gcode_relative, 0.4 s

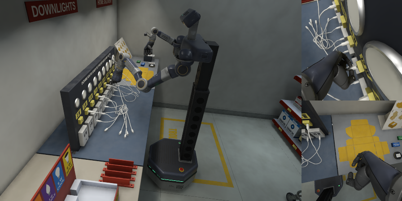R 354 -386 300, -27 51 -82, 69 -48 -53, 10, tips 17 29 107, 18 65 108, 7 43 74, -10 40 66, -22 39 60. L 617 4 175, 43 -47 -77, 2 -85 53, 0, tips 16 -37 106, 18 -57 108, 7 -45 63, -10 -43 56, -22 -42 51. Base. Camera 227 1400 850, 3 -86 -50, -99 -8 8

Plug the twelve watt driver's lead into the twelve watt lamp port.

T2 G91 G1 X9.2 Y1.8 Z2.1
